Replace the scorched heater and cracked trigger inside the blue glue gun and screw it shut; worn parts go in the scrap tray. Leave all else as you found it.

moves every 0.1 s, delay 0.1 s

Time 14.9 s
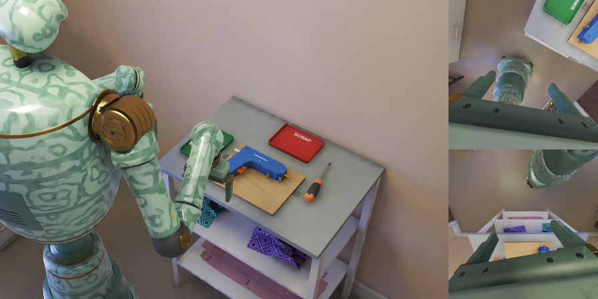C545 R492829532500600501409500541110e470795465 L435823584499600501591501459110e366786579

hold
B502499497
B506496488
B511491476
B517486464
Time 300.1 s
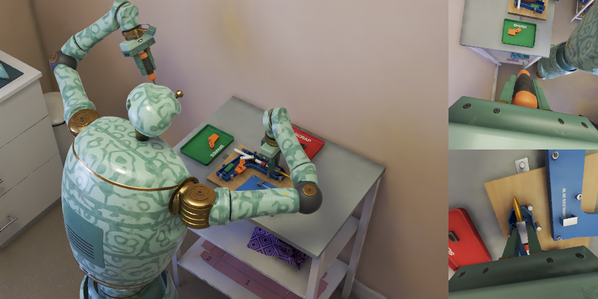C545 R544874598500600500441500419027e562833529 L439822664532591472434500425031e364815669

hold
R500497499
R500491499
R498482497
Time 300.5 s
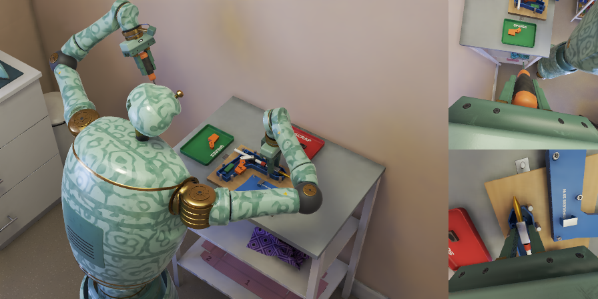C545 R544873598500600500441500419024e562832529 L439822664532591472434500425031e364815669

R494474492500501500500
R489474482500501500507
R483480472
R480489468
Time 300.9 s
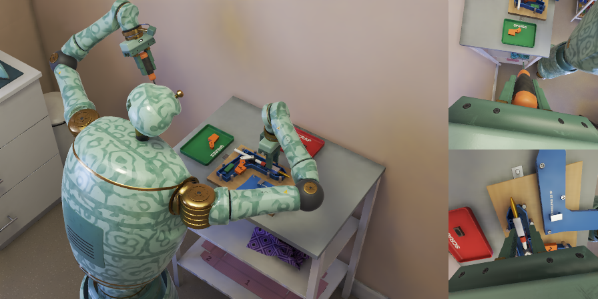C545 R541864593500600500441500419031e562827525 L439822664532590472434500425031e364815669

R481496470
R484504476
R489509482
R493509489
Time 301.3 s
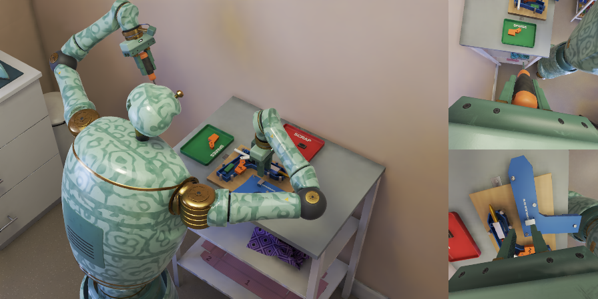C545 R534863582501600501441501419031e563829518 L439822664532591472434500425031e364815669

hold
R499501499500501500500
hold
hold
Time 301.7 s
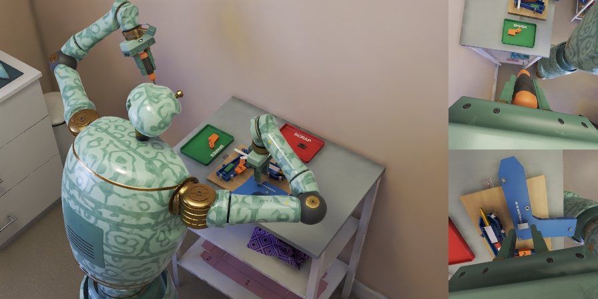C545 R533865580500600500440500420031e563830517 L439822664532591472434500425031e364815669

R500508499
R500516499
R500518500
R500515500
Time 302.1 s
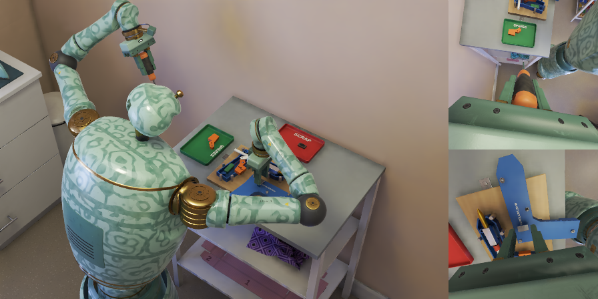C545 R533870580500600500440500420031e563832516 L439822664532591472434500425031e364815669

R500509499
R500503499
hold
R499499500500500500469
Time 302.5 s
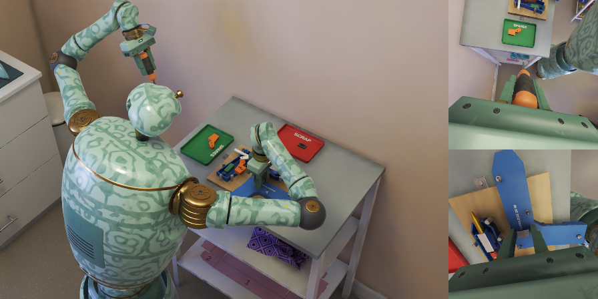C545 R533873580500600500440500420031e563834516 L439822664532591472434500425031e364815669

hold
hold
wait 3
R500494500
R501487501
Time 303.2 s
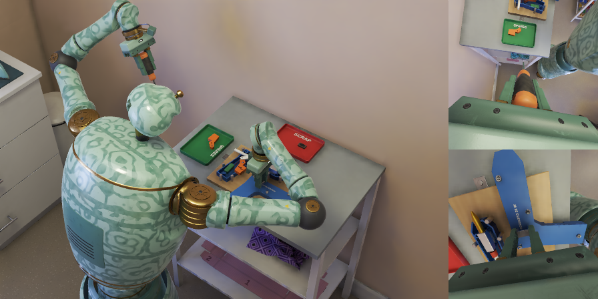C545 R533873580500600500440500420023e563833516 L439822664532591472434500425031e364815669

R505477509
R511473519500499500500
R518479530
R522490536
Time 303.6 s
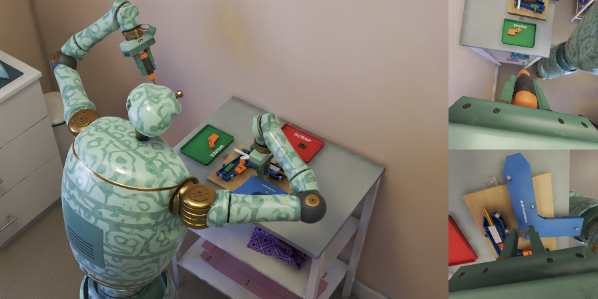C545 R536863585500600500441500419023e563827522 L439822664532591472434500425031e364815669

R520502533
R515511524
R508513512
R503510504
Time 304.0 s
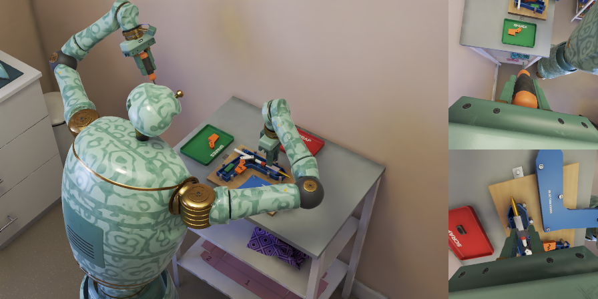C545 R544865598500600500441500419023e562828530 L439822664532591472434500425031e364815669

R500505500
R499502499
hold
hold
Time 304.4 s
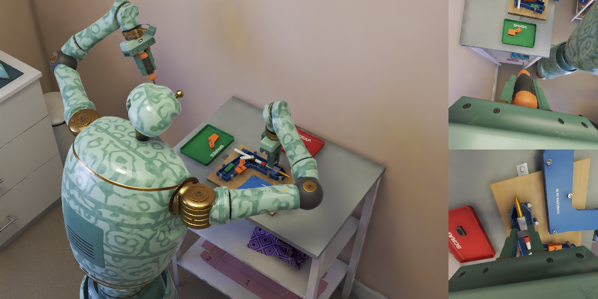C545 R544867598500600500441500419023e562829530 L439822664532591472434500425031e364815669

R499502499506499496500
R499504498511499492500
R499506498509500493500
R499507499
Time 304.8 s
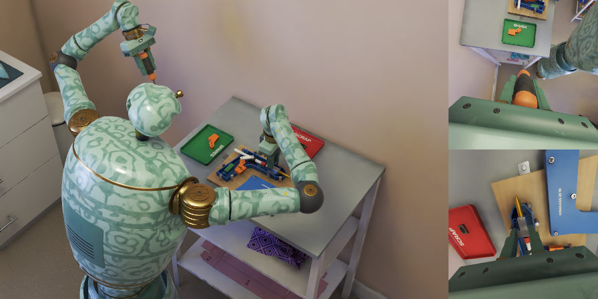C545 R544868598507599510442512420023e562831525 L439822664532591472434500425031e364815669

R499506500
R500504500
R500502500
R501501501500500501500
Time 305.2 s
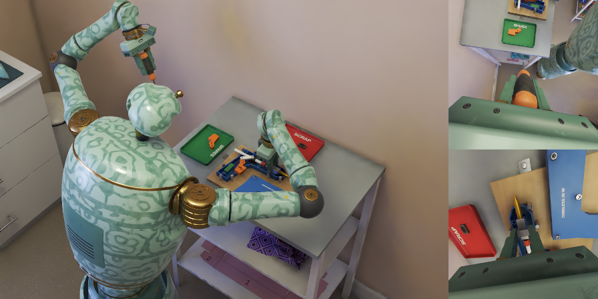C545 R544871598508599511442514420023e562833525 L439822664532591472434500425031e364815669

R501500501497500503500
R500501500493500505500
R500501500492500505500
R500503500493500505500
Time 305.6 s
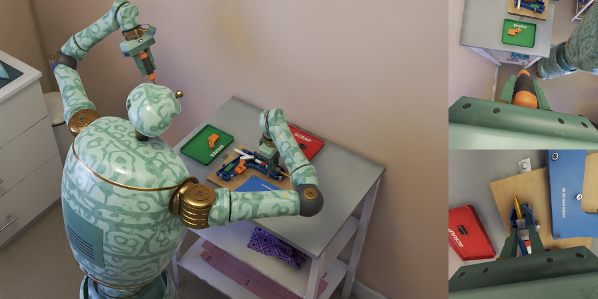C545 R544871598504600505441506419023e562831528 L439822664532591472434500425031e364815669

R499504499
R499506498
R499507498
R499509498
